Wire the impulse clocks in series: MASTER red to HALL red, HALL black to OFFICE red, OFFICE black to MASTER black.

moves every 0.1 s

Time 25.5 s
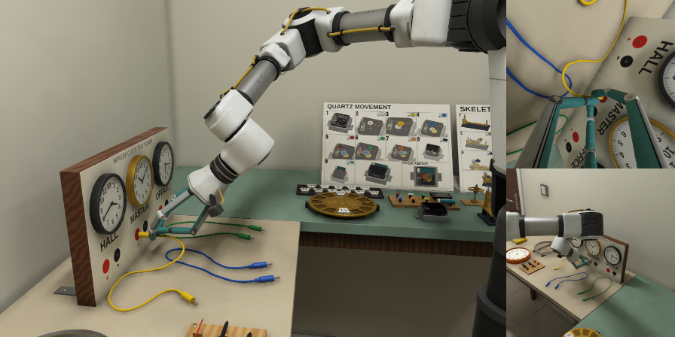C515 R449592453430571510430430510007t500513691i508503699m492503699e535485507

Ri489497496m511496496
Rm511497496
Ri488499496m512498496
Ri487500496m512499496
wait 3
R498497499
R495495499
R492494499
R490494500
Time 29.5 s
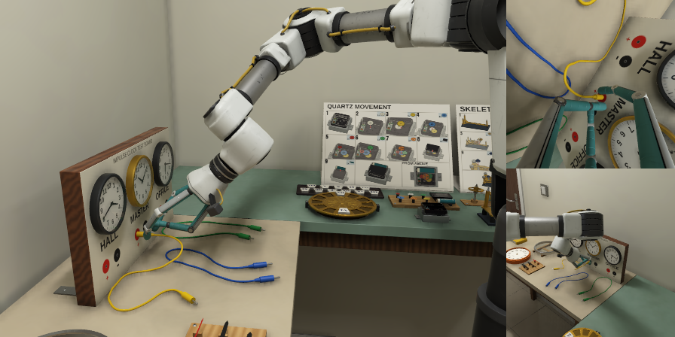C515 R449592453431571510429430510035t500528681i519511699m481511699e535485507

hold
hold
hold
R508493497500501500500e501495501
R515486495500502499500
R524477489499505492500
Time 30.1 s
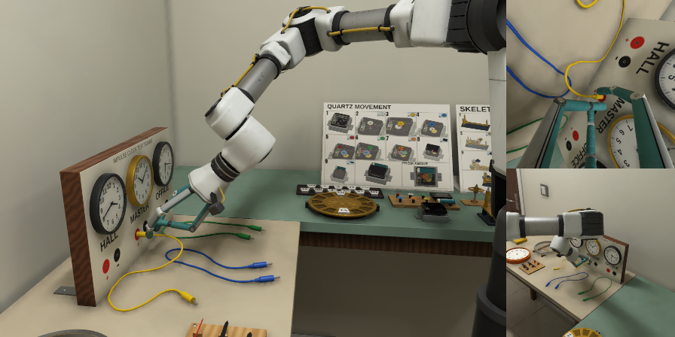C515 R451591452431571510429430511033t500528681i518510699m483510699e535484507

R529472485497509484500
R527472481495514477500
R522476478493517473500
R517480477491520471500
R512484477489522472500
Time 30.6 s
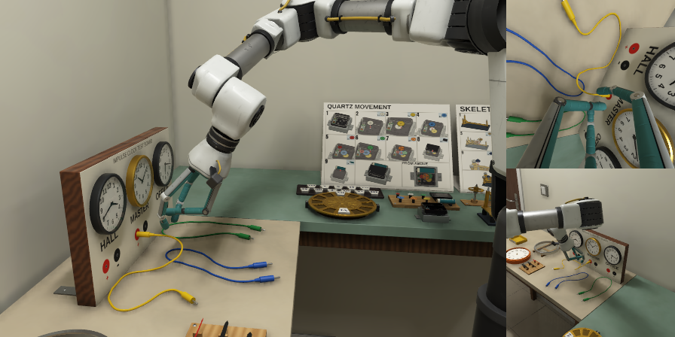C515 R462583447456588515417453529033t500528681i518510699m483510699e532475503

R510487478488525475500
R508490480488528479500
R507493481488531483500
R506495483489533486500
R506496483490535489500
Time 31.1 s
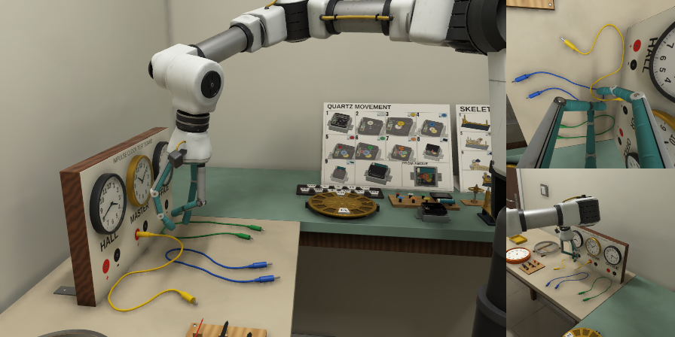C515 R467580439488599510426484566033t500528681i518510699m483510699e527477497

R506497482491536492500e494506492
R506498481494536496500
R507500481496537498500
R506500481498537499500
R506501481499537500500
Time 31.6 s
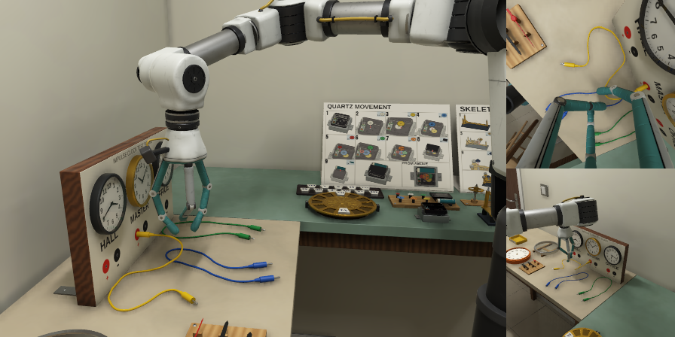C515 R469580432498600505462495592033t500528681i518510699m483510699e524478494

R506501481500537500500
R506502482500537500500
R505502482500537500500
R505503483500537500500
R504503484500537500500
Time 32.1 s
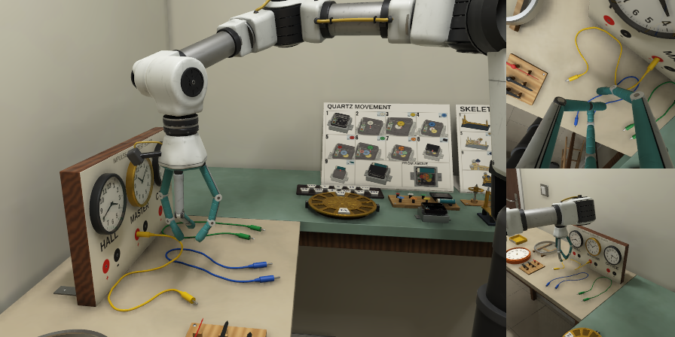C515 R471581425501600505516495599033t500528681i518510699m483510699e521480489

R504503484500537500500
R504503485501537500500e494501490
R504504486501537500500e494500489
R503504487501537500500
R503504488501537500500
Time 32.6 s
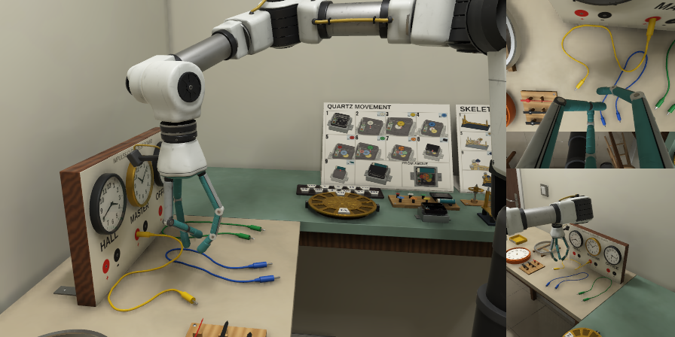C515 R472583419503600504562495578033t500528681i518510699m483510699e518480485

R503505489501537499500
R503504490501536498500
R502504491501536498500
R502504492501536498500
R502504493501536498500
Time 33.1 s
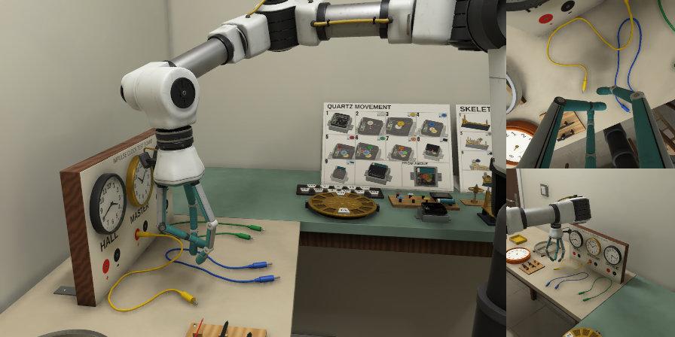C515 R473585416507600503592492539033t500528681i518510699m483510699e517482482

R502504494501536497500
R502505495501536497500
R501505496501536497500
R501505497500535497500
R502504498500535498500e502503504
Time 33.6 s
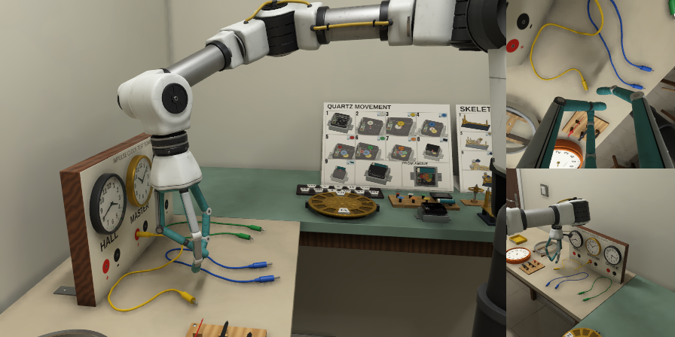C515 R474587414512599499599488491033t500528681i518510699m483510699e516485481

R501504500500533499500
R501503500500529499500
R501502500500522499500
R501502500500516500500
hold
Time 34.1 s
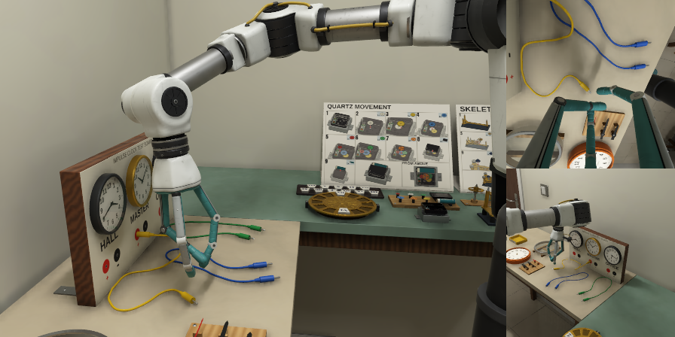C515 R474589414513599494588486455033t500528681i518510699m483510699e517485483

hold
hold
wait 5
R501499498
hold
hold
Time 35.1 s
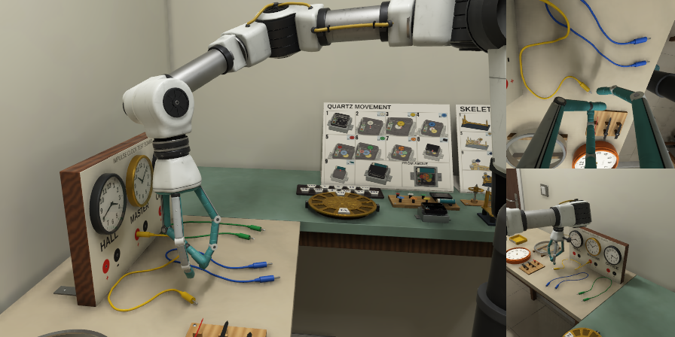C515 R474589413512599494587487452033t500528681i518510699m483510699e517485483

R497503502500502500500
R492508505499504499500
R487514509499510499500
R484517510499516498500
R486519509499520498500
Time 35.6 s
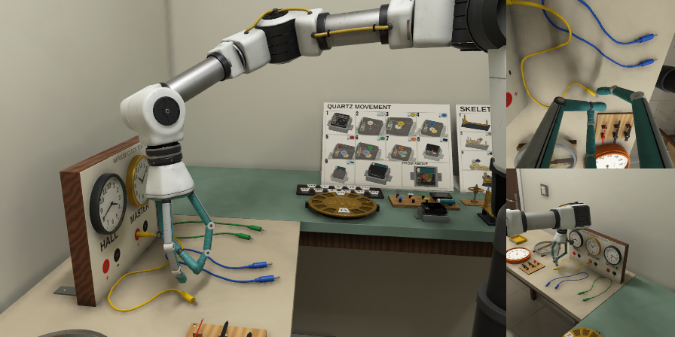C515 R470594416513599491580484443033t500528681i518510699m483510699e517488483

R490520507498520498500
R493521505499515499500
R497521503499509500500
R498517501
R500513499
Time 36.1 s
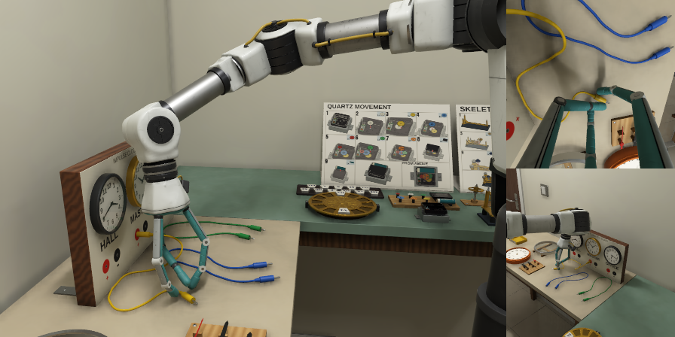C515 R467602418513598488570482431033t500528681i518510699m483510699e518494483

hold
hold
hold
hold
hold
Ri486492499m514492499
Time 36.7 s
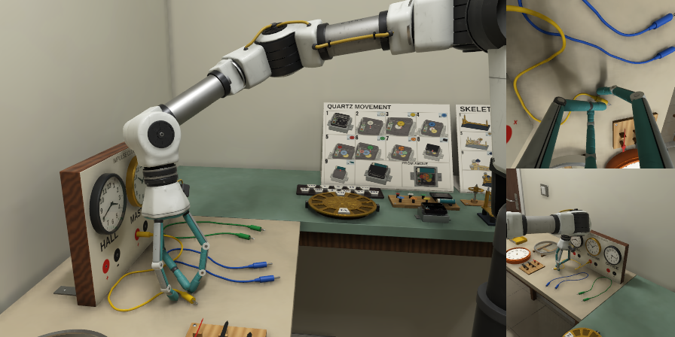C515 R467603418512598488570483431032t500528681i517510699m483510699e518495482

hold
Ri488493499
Ri491495498m507496498
Ri487493496m511495496
Ri483492494m515494495
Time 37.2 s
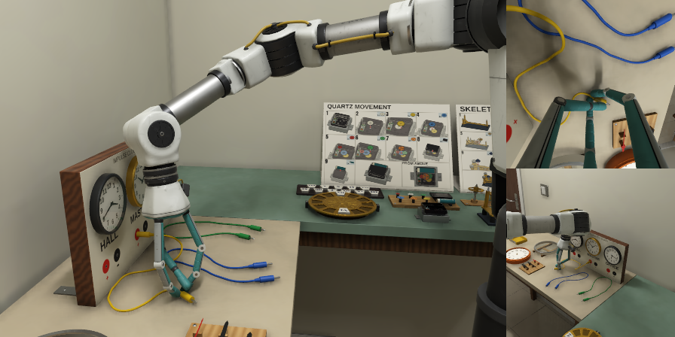C515 R467603418512598488570483431016t500528681i507502699m492502699e518495482

Ri480492492m519494493
Ri478494490m523496491
Ri476496490m526498490
hold
hold
